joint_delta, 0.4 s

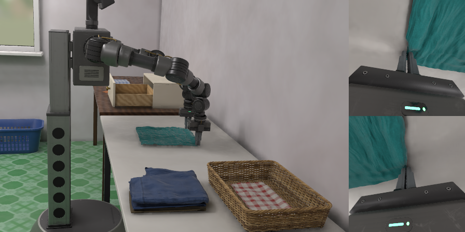R joints 81 16 -119 62 -59 7 -127, 601 -223 14, -2 0 -100, 100 -7 -2, 2. L joints 79 -10 -130 36 -58 23 -127, 621 68 14, -1 0 -100, -100 5 1, 5. Torso joints 759. Base. Camera -23 -2166 666, 24 94 -24, 97 -23 6

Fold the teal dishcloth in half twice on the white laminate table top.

R498498499496502501498498 L496496494489502508497498 B500500500
